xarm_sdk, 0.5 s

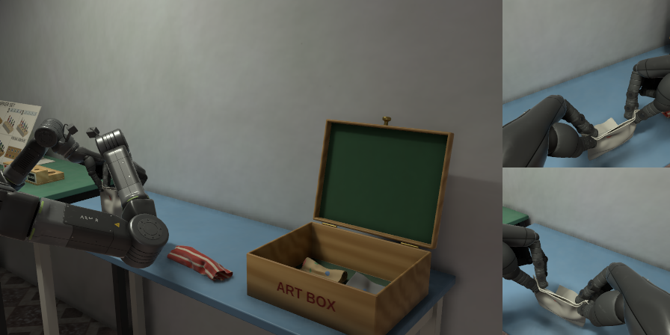R 524 -39 170, -3 44 -90, 100 6 0, 0, tips 14 40 125, 24 50 126, 2 50 126, -10 43 56, -22 42 51. L 525 55 169, -3 -44 -90, -100 7 0, 0, tips 15 -39 126, 26 -48 125, 9 -51 127, -10 -43 56, -22 -42 51. Base. Camera -374 -1277 615, 74 62 -25, 64 -77 -1
right.set_servo_cartesian([524.3, -38.5, 169.8, -179.8, -26.0, 93.6])
right.set_gripper_position(0)
right.move_thumb(13.6, 40.4, 124.9)
right.move_index(24.0, 49.9, 125.6)
right.move_middle(2.5, 49.8, 125.9)
right.move_ring(-10.1, 43.1, 55.9)
right.move_little(-21.8, 42.1, 51.0)
left.set_servo_cartesian([524.5, 55.4, 168.9, -180.0, -25.9, -94.1])
left.set_gripper_position(0)
left.move_thumb(15.4, -38.6, 125.9)
left.move_index(25.5, -47.8, 124.9)
left.move_middle(8.5, -50.8, 127.0)
left.move_ring(-10.1, -42.8, 55.6)
left.move_little(-21.9, -41.7, 50.5)
base.move(0.0, 0.0, 0.0)

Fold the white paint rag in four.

right.set_servo_cartesian([490.5, -37.8, 153.2, -179.7, -26.1, 93.7])
right.move_thumb(17.8, 65.2, 114.0)
right.move_index(20.0, 37.4, 120.1)
right.move_middle(5.2, 38.1, 119.2)
right.move_ring(-10.2, 42.8, 55.9)
right.move_little(-21.5, 42.0, 51.0)
left.set_servo_cartesian([491.2, 55.5, 151.5, -180.2, -25.8, -94.0])
left.move_thumb(17.6, -65.9, 115.0)
left.move_index(20.0, -36.6, 120.4)
left.move_middle(4.6, -37.4, 119.8)
left.move_ring(-10.2, -43.1, 55.3)
left.move_little(-21.4, -41.4, 50.9)
